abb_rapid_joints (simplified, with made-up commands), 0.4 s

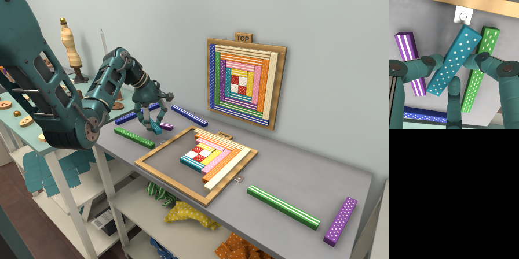R joints -58 12 101 -29 -85 -135, 339 320 56, 0 1 -100, -99 -16 0, 27, tips 0 -23 152, 18 11 152, -19 11 151. Torso joints 708. Base. Camera 216 -421 472, 31 80 -52, 93 -38 -3
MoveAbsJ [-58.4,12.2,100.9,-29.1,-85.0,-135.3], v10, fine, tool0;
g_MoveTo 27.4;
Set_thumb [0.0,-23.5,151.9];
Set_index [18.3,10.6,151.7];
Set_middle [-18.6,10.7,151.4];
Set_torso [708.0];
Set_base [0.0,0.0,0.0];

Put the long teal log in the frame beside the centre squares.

MoveAbsJ [-53.8,12.9,99.9,-37.3,-96.0,-118.9], v150, fine, tool0;
g_MoveTo 12.7;
Set_thumb [0.0,-14.6,148.3];
Set_index [10.0,5.8,148.2];
Set_middle [-9.6,5.9,147.3];
Set_base [0.1,0.0,0.0];
